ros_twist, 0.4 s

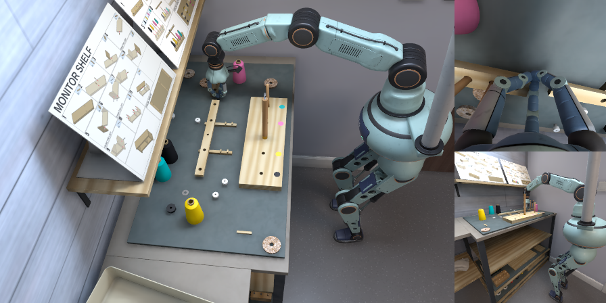R 651 -129 892, 0 1 -100, 34 94 1, 0, tips 0 -4 146, 6 4 147, -3 10 146. Base. Camera 463 1076 2053, 9 -61 -79, -100 -6 -8

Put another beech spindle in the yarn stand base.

twist: {linear: {x: 0.003, y: -0.005, z: 0.000}, angular: {x: 0.00, y: 0.00, z: 0.03}}
gripper: {position: 0.013}
thumb: {thumb_x: 0.000, thumb_y: 0.000, thumb_z: 0.000}
index: {index_x: 0.000, index_y: 0.000, index_z: 0.000}
middle: {middle_x: 0.000, middle_y: 0.000, middle_z: 0.000}
cmd_vel: {linear: {x: 0.000, y: 0.000}, angular: {z: 0.000}}
